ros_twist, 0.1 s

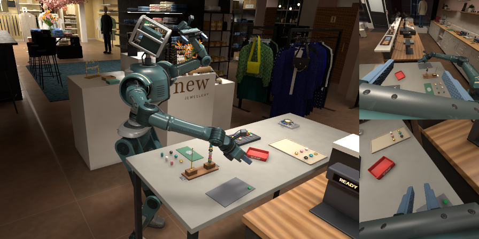R 648 -373 111, 62 45 -64, 59 -81 0, 24. L 291 91 565, 61 -74 -29, -79 -60 -13, 110. Base. Camera 628 -1444 697, -25 90 -37, 96 28 3

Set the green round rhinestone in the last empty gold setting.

right_twist: {linear: {x: 0.025, y: -0.155, z: -0.136}, angular: {x: -0.03, y: 0.01, z: -0.18}}
right_gripper: {position: 0.024}
left_twist: {linear: {x: 0.000, y: 0.000, z: 0.000}, angular: {x: 0.00, y: 0.00, z: 0.00}}
left_gripper: {position: 0.110}
cmd_vel: {linear: {x: 0.000, y: 0.000}, angular: {z: 0.00}}
